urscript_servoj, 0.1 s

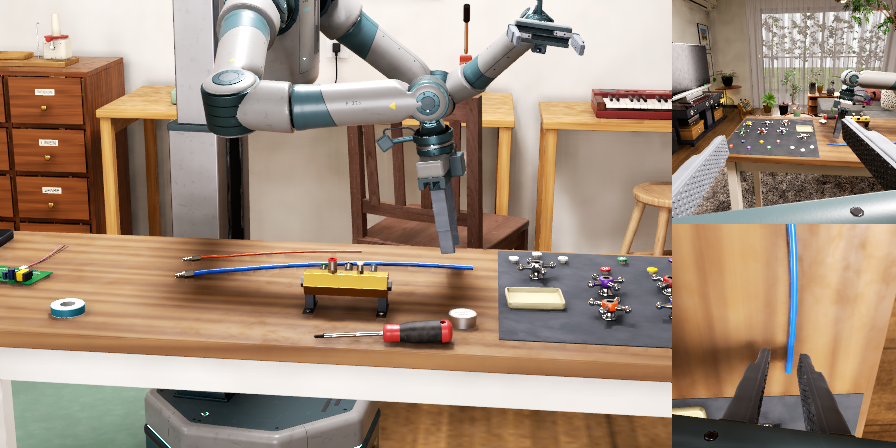R joints 20 71 -17 93 75 -85 12, 532 -610 52, 16 6 -98, 5 100 7, 31. L joints 43 23 -20 100 -80 64 -33, 662 27 324, 18 -98 -7, -97 -19 14, 128. Torso joints 695. Camera 761 -2481 621, -22 94 -27, 97 22 0
servoj([0.3520, 1.2471, -0.3001, 1.6267, 1.3060, -1.4800, 0.2042]) # right
rq_move(193) # right
servoj([0.7509, 0.4034, -0.3493, 1.7384, -1.3976, 1.1134, -0.5755]) # left
rq_move(0) # left
set_torso([0.695])

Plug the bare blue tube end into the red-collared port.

servoj([0.3393, 1.2415, -0.3267, 1.6510, 1.2360, -1.4488, 0.1709]) # right
